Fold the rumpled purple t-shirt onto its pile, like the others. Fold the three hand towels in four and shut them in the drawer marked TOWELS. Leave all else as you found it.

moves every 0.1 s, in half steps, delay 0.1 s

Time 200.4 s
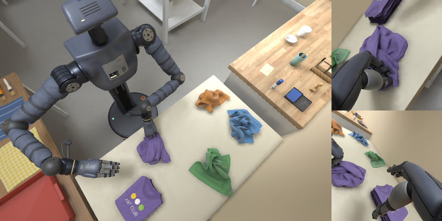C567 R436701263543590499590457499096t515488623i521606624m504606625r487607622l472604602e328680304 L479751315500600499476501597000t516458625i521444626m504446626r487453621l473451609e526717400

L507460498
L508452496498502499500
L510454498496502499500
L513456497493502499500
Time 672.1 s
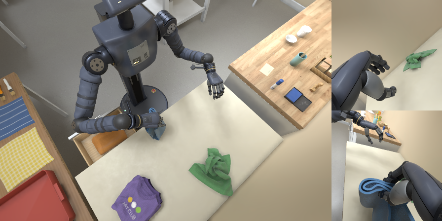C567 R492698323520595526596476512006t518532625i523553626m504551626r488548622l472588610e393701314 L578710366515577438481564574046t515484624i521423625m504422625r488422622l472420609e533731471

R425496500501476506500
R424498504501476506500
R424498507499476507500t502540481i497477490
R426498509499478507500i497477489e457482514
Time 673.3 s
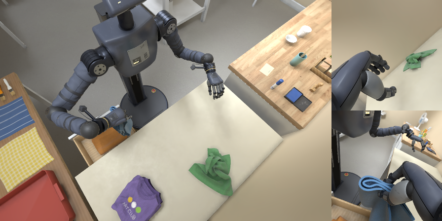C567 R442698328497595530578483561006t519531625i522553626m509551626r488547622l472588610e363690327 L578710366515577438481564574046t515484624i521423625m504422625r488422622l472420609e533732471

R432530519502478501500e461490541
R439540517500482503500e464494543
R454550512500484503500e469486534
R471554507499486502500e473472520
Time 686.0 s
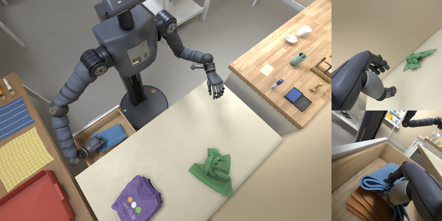C567 R389777309509594534562468572006t520531625i522553626m508551626r488547622l472588610e361696335 L578710366516577438481564574046t515484624i521423625m504422625r488422622l472420609e533731471

hold
R495500503
R491500508499500502500
R487500510
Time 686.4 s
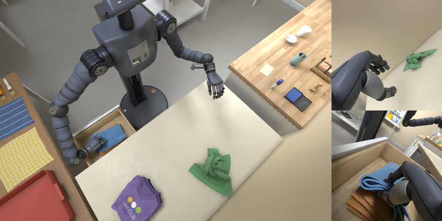C567 R389777309508594534562468572006t520531625i522553626m508551626r488547622l472588610e361696335 L578710366516577438481564574046t515484624i521423625m504422625r488422622l472420609e533731471

R488500508497500500500
R492500506
hold
hold
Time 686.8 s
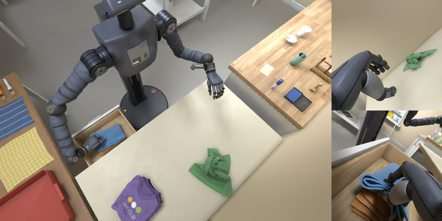C567 R387777311508594533562469572006t520531625i522553626m508551626r488547622l472588610e358694336 L578710366516577438481564574046t515484624i521423625m504422625r488422622l472420609e533731471

hold
Ri497478490
Rt499532486i498485493m496495496r499504500l500502499
Rt496508496i500505499m496511499r498520502l501498500
Rt495486499i499523499m497524500r499527501l501496500
Rt496480500i499524499m499524500r499525500l500498499
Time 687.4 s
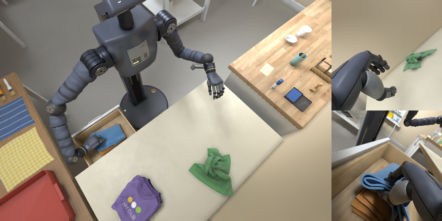C567 R387777311508594533562469572008t519533625i521556627m505555626r487553623l472586610e358694336 L578710366516577438481564574046t515484624i521423625m504422625r488422622l472420609e533731471

Rt497478500i499522498m499517499r500512499l500500498
Rt499490500i500509499m500509499r501504499
Rt500498500i500502500r501505499
Rm500501500
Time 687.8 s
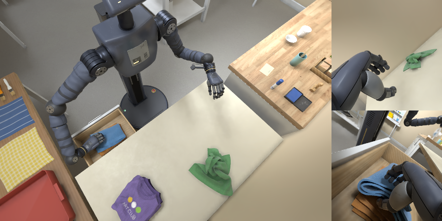C567 R387777311508594533562469572054t515512624i521582625m504579625r487576623l472582609e358694336 L578710366516577438481564574046t515484624i521423625m504422625r488422622l472420609e533731471

Ri500499500
Rt500501500
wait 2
R495500496
R491498492
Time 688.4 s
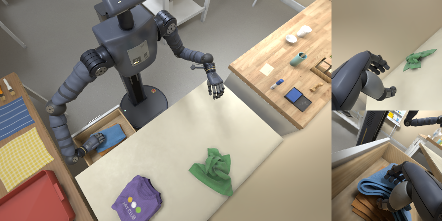C567 R387777311508594533562469572053t515513624i521581625m504580625r487581622l473583609e358694336 L578710366516577438481564574046t515484624i521423625m504422625r488422622l472420609e533731471

R488494490502502501500
R486488489
R488482490499502502500
R491478492e488472493
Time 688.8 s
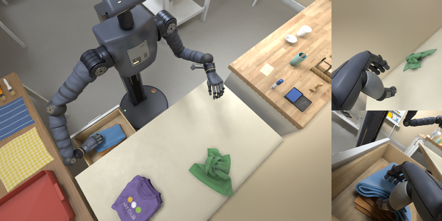C567 R384776309508594533563469572053t515513624i521581625m504580625r487581622l473583609e359694335 L578710366516577438481564575046t515484624i521423625m504422625r488422622l472420609e533731471

R493478496499502502500e487470494
R494476495499504502500e487476500
R495474496
R497476497500504500500
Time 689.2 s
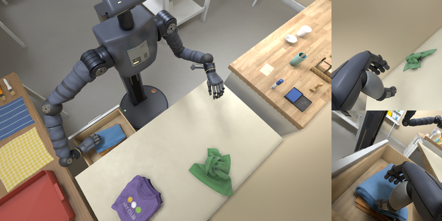C567 R382771308507594532564471571053t515513624i521581625m504580625r487581622l473583609e356688334 L578710366516577438481564574046t515484624i521423625m504422625r488422622l472420609e533731471

R496478499
R498478499500502500500
R500482500500502500500
R500488500
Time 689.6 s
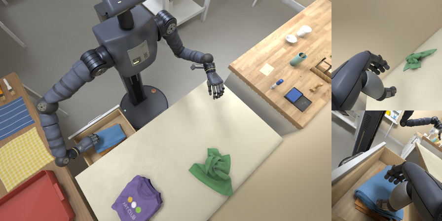C567 R382766307508595532566471570053t515513624i521581625m504580625r487581622l473583609e354684334 L578710366516577438481564574046t515484624i521423625m504422625r488422622l472420609e533731471

R500494500
hold
hold
hold
R502478501500502500500
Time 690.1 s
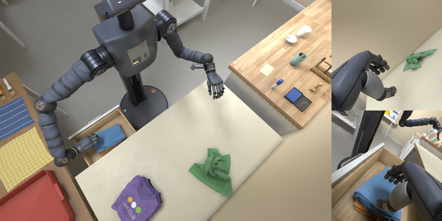C567 R382764307508595532566471569053t515513624i521581625m504580625r487581622l473583609e353682334 L578710366516577438481564575046t515484624i521423625m504422625r488422622l472420609e533731471

R504456501497504500500
R512446502497506500500e482438500
R519444502497506500500e480466515
R523440503497506500500e473496542
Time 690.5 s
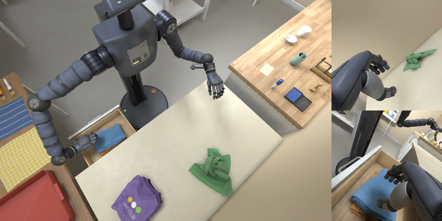C567 R383757307509595530568472568052t515513624i521581625m504580625r487581622l473583609e351673334 L578710366516577438481564574046t515484624i521423625m504422625r488422622l472420609e533731471

R527434504496510499500e470526561
R535428505493514499500e476542563
R545430506492518501500e484546560
R552440506492518501500e492536545
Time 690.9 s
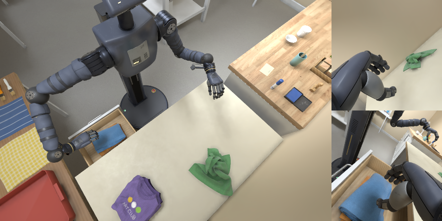C567 R390741308511596525574475563052t515513624i521581625m504580625r487581622l473583609e344679348 L578710366516577438481564574046t515484624i521423625m504422625r488422622l472420609e533732471

R555452506493516499500
R550462505496514499500
R539474506497510500500e503522513
R526484503498508499500e505528512
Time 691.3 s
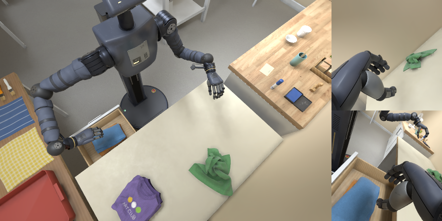C567 R401732309513597519580479556052t515513624i521581625m504580625r487581622l473583609e343682352 L578710366516577438481564574046t515484624i521423625m504422625r488422622l472420609e533732471

R512492502
hold
hold
R510512513497498503500t500503500i500497500m500498500r500497500l500497500
